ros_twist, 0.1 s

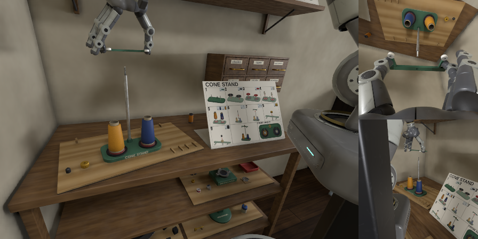R 680 -80 1170, 23 -18 -96, 62 79 0, 124, tips 0 -76 176, 30 100 175, 0 71 179, -30 100 175. Base. Camera 347 447 1170, 24 -89 -38, -96 -28 5

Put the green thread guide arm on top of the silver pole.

twist: {linear: {x: 0.001, y: -0.001, z: -0.101}, angular: {x: -0.01, y: 0.02, z: -0.03}}
gripper: {position: 0.109}
thumb: {thumb_x: 0.000, thumb_y: 0.000, thumb_z: 0.000}
index: {index_x: 0.000, index_y: 0.000, index_z: 0.000}
middle: {middle_x: 0.000, middle_y: 0.000, middle_z: 0.000}
ring: {ring_x: 0.000, ring_y: 0.000, ring_z: 0.000}
cmd_vel: {linear: {x: 0.000, y: 0.000}, angular: {z: 0.00}}
